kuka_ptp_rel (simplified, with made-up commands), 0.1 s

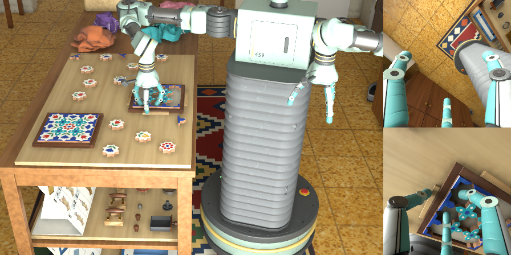R joints 88 95 -96 135 -127 101 -5, 270 -430 37, 0 0 -100, -97 -24 0, 58, tips 0 -43 147, 30 16 147, -30 17 146. L joints 108 43 -85 113 -115 125 -61, 425 190 225, 0 0 -100, 0 -100 0, 142, tips 0 82 147, 71 -41 147, -71 -41 147. Torso joints 265. Base. Camera 1850 186 1018, -81 -23 -54, -28 96 1

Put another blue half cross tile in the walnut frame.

R: PTP_REL {A1 0.23, A2 0.10, A3 0.41, A4 0.02, A5 0.16, A6 0.62, A7 -0.40}
R: GRIP(58.7)
R: SET_thumb({thumb_x 0.0, thumb_y 1.4, thumb_z 0.3})
